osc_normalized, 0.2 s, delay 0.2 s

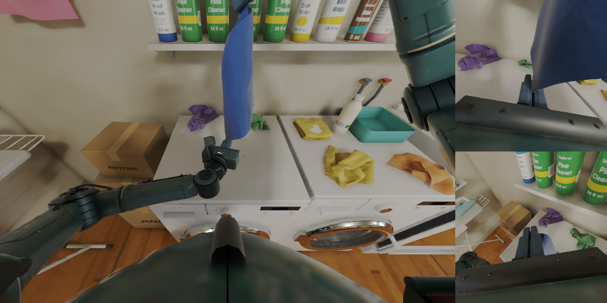R 541 -25 1353, 58 61 -54, 73 -69 1, 2. L 533 -5 992, 96 -28 -11, -28 -96 1, 2. Base. Head 0 45. Camera 111 0 1356, 71 0 -71, 0 -100 0

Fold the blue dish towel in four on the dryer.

[-0.003, 0.006, 0.019, 0.017, -0.017, -0.129, 1.00, 0.000, -0.002, -0.014, 0.000, 0.000, 0.000, 1.00, 0.000, 0.000, 0.000, 0.000, 0.000]
